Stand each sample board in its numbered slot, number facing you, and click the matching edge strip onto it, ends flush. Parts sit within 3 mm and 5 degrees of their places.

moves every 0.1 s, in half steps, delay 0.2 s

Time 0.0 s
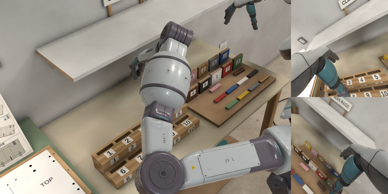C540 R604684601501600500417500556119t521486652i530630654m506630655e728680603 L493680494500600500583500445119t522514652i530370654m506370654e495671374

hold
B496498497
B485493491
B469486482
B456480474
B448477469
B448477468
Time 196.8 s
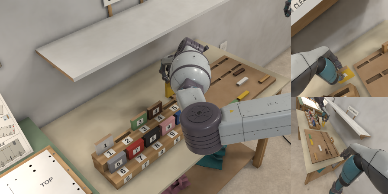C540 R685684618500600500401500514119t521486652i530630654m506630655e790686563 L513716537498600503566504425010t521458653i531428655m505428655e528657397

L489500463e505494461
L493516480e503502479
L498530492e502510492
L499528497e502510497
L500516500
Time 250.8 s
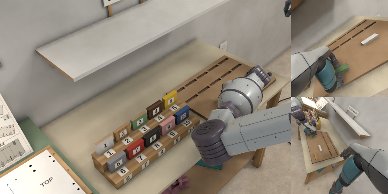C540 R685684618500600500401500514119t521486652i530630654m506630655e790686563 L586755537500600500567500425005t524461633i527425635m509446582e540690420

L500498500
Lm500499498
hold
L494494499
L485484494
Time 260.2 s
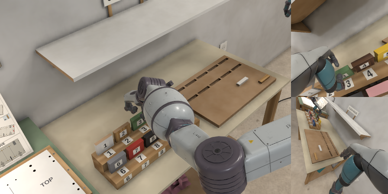C540 R685684618500600500401500514119t521486652i530630654m506630655e790686563 L475726493499600501571502430016t524467633i526416635m509445592e533654367

L573486541e494498515
L599492556e491502527
L615496565e490510536
L625498572e489516549
L628504571e489520558
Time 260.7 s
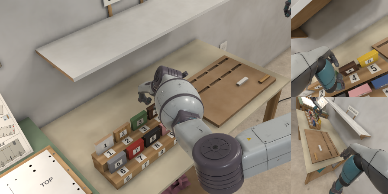C540 R685684618500600500401500514119t521486652i530630654m506630655e790686563 L496723505498600501571502430016t524467633i526416635m509445592e532655372

L628506571498502499500e489524566
L626510570e491526574
L625512572e492528584
L625512572498504499500e495530588
L628514571e500534595
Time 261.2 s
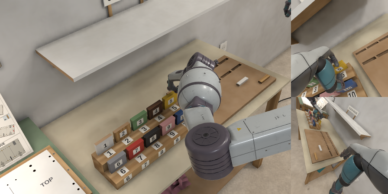C540 R685684618500600500401500514119t521486652i530630654m506630655e790686563 L528725523499600501571501429016t524467633i526416635m509445592e529661389

L625514572500504500500e504534600
L628516571e509534607
L626518570e515536611
L625516572500502500500e522534615
L625518572500504500500e529536617
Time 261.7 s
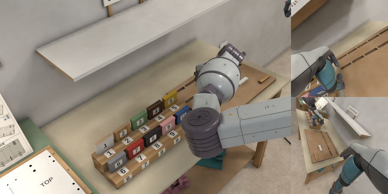C540 R685684618500600500401500514119t521486652i530630654m506630655e791686563 L560729540499600500569501428016t524467633i526416635m509445592e531670415

L626522570e537538617
L626522570498502499500e545536617
L626522570501502498500e552534617
L626524570e560534615
L624526569500502500500e568534612
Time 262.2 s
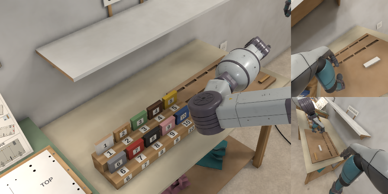C540 R685684618500600500401500514119t521486652i530630654m506630655e790685563 L589733557500600500568500426016t524467633i526416635m509445592e538677439

L623526571e577532610
L623532568e582534604
L621532567e586530595
L607536559e582526581
L589536550e573524564
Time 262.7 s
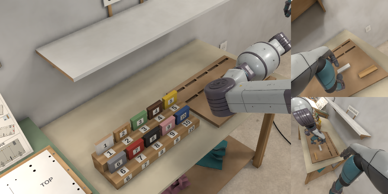C540 R685684618500600500401500514119t521486652i530630654m506630655e791686563 L623741576500600499567499426016t524467633i526417635m509445592e561687473

L561536534e553522540
L539534521e534518520
L515534509
L502530504
L498520499
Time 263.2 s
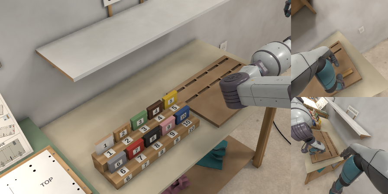C540 R685684618500600500401500514119t521486652i530630654m506630655e790686563 L638750584500600499567500426016t524467633i526417635m509445592e574692483

hold
hold
L500500500
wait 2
L500510500
L501522498
L501530498
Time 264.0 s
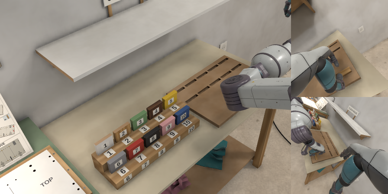C540 R685684618500600500401500514119t521486652i530630654m506630655e790686563 L638753584500600500567500426016t524467633i526417635m509445592e575694482

L500530500i500501500
L499526502t500496500i500504500e502506497
L500522500e501502498
L500512500t500496500i500504500
Li501504500
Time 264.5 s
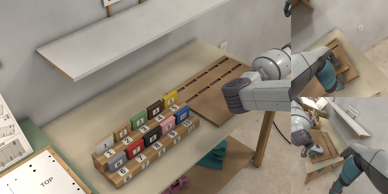C540 R685684618500600500401500514119t521486652i530630654m506630655e790686563 L638760584500600500567500426013t524466633i526419635m509445592e576696481

L501504498t500498500i500504501
Lt500498500i500504501
Lt500497500i500504501
Lt500501499i500501500
Lt500499499i500502499m500500498
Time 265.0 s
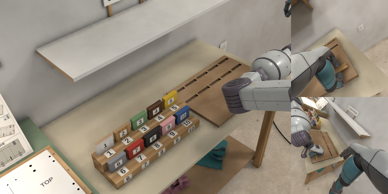C540 R685684618500600500401500514119t521486652i530630654m506630655e790686563 L638760584500600500567500426007t524462633i526424635m509445592e576696481

Lt501497498i501503498m500501496
L501500498t501496498
L501492498t501495498i501504499m500500496
L500482500t500495499m500500496
L500476500m500500496
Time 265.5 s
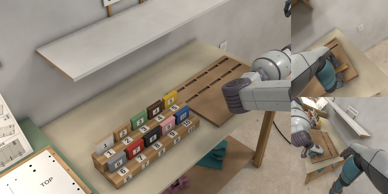C540 R685684618500600500401500514119t521486652i530630654m506630655e791686563 L638760584500600500567500426006t525461632i527425634m509446589e576696481

L500474500i500505499m500500496
L500476500t501495499m500500496
L499484502i501506498m500500496
hold
Lm500499498
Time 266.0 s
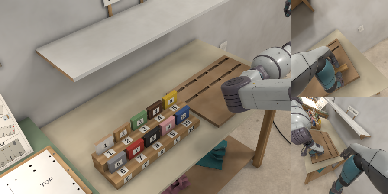C540 R685684618500600500401500514119t521486652i530630654m506630655e790686563 L638755584500600500567500426005t524461633i527425635m509446583e575695481

hold
L498498499
L488490493
L473482482e471486483
L449476468e450480466
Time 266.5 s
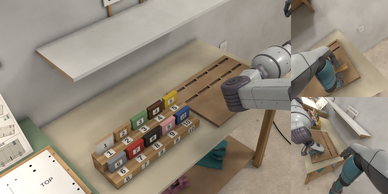C540 R685684618500600500401500514119t521486652i530630654m506630655e791686563 L638754584500600500567500426006t524461633i527426635m509445579e574694481

L431474455e437480449
L406472442e423478426
L394470432e416474411
L385470427e415470401
L383474426e420468395
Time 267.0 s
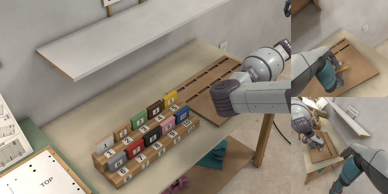C540 R685684618500600500401500514119t521486652i530630654m506630655e790686563 L618747572500600501567501426006t524461633i527426635m509445579e558689466

L381474427e426466389
L381474427e433464386
L383474426e441462384
L381474427500498500500e448460383
L381474427e456458381
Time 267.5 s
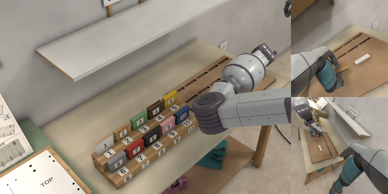C540 R685684618500600500401500514119t521486652i530630654m506630655e790686563 L589740553500600500567501425006t524461633i527426635m509445579e539680438

L382478425500498500500e465460382
L382476428e471456383
L381478427499498502500e479456386
L379478429e486458390
L379476429500498500500e492458391
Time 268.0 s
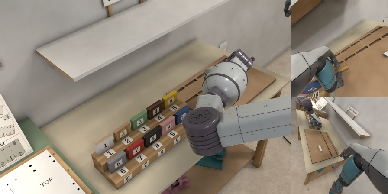C540 R685684618500600500401500514119t521486652i530630654m506630655e790686563 L561735536499600501568501426006t524461633i527426635m509445579e531672414

L379478429500498500500e497460396
L378476430502498501500e502460402
L379478429e507462409
L379480429500498500500e510466416
L379480429500498500500e513468424
